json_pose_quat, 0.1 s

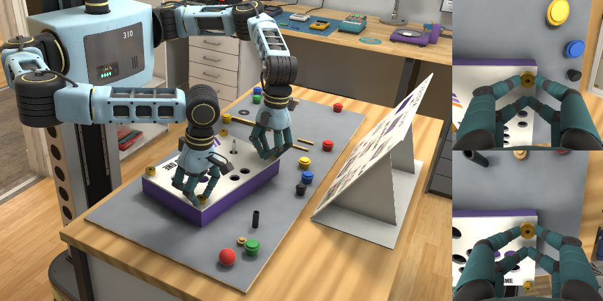R 543 -150 83, -8 0 -100, -3 -100 1, 16, tips 18 -16 129, 19 16 130, -19 5 126, -19 -5 126. L 570 99 85, 0 -8 -100, 100 -3 0, 16, tips 19 16 129, 19 -16 130, -19 -5 126, -19 5 126. Base. Camera 1082 -743 679, -52 68 -52, 78 63 3
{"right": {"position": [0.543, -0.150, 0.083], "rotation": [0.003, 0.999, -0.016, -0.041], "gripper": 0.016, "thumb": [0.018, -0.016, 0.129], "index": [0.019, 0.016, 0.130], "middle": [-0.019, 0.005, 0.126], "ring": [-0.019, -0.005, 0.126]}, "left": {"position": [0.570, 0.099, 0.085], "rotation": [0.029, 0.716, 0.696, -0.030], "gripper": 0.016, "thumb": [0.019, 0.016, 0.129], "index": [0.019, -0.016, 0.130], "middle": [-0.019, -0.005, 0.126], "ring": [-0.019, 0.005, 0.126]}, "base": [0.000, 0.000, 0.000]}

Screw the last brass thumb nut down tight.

{"right": {"position": [0.546, -0.140, 0.085], "rotation": [-0.013, 0.948, -0.316, -0.038], "gripper": 0.001, "thumb": [0.019, 0.014, 0.112], "index": [0.019, -0.029, 0.097], "middle": [-0.019, -0.026, 0.102], "ring": [-0.019, 0.026, 0.101]}, "left": {"position": [0.559, 0.102, 0.085], "rotation": [0.019, 0.892, 0.450, -0.037], "gripper": 0.001, "thumb": [0.019, -0.013, 0.113], "index": [0.019, 0.027, 0.098], "middle": [-0.019, 0.027, 0.100], "ring": [-0.019, -0.026, 0.101]}}
